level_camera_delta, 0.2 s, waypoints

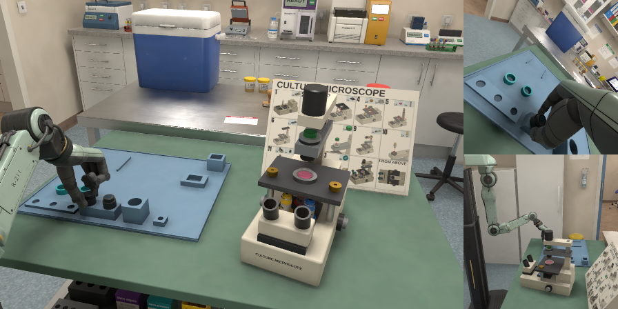R -339 504 753, 14 99 -3, 20 0 98, 16, tips 20 32 149, 20 81 150, 8 52 89, -13 48 80. Camera 561, 1 45 89, 100 -3 0

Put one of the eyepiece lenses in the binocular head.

R500500500500500500498t500502499i500498500m500500500r500500500
